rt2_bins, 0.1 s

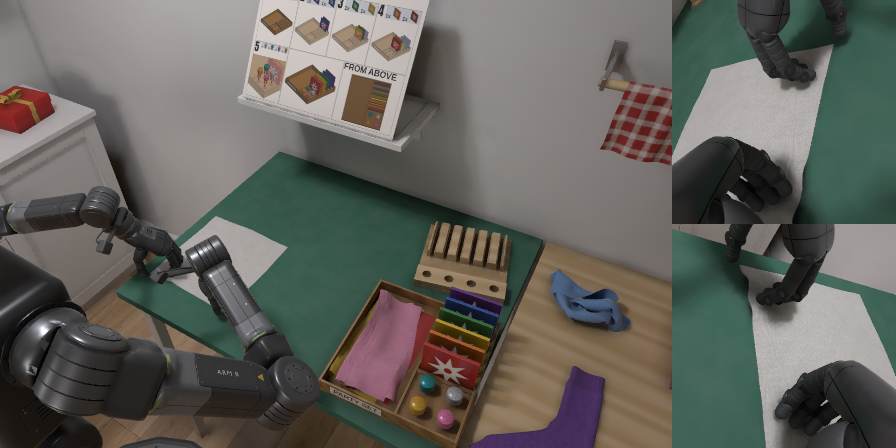R 389 -56 19, -10 -12 -99, 64 75 -16, 45, tips 15 17 124, 21 77 125, 4 77 125, -12 78 122, -28 80 110. L 391 127 20, -10 12 -99, -64 75 16, 45, tips 15 -17 124, 20 -77 126, 4 -77 125, -12 -78 122, -28 -80 109. Base. Camera -122 -721 956, 63 40 -67, 52 -86 -3

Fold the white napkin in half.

0 124 128 128 128 128 128 139 128 128 128 128 128 128 128 128 128 128 128 128 128 128 128 125 127 127 128 128 128 138 128 128 128 128 128 128 128 128 128 128 128 128 128 128 128 128 128 128
